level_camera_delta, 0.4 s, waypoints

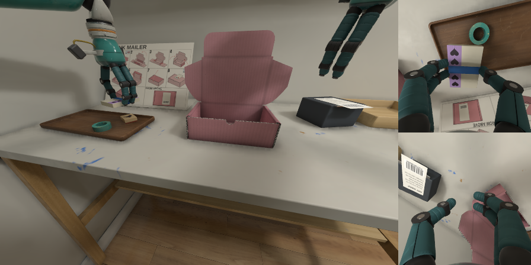R 291 8 314, 4 98 20, -79 15 -60, 32, tips 0 -25 146, 12 24 146, -12 24 146. L -241 95 409, -1 100 0, -87 -1 49, 53, tips 0 35 145, 12 -36 147, -12 -35 147. Base. Head 12 28. Camera 988, 0 47 88, 100 0 0

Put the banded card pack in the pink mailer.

R500500500500500500501t500500500i500500500m500500500 L643491477499529500485t500487498i500511499m500511499 B500500500
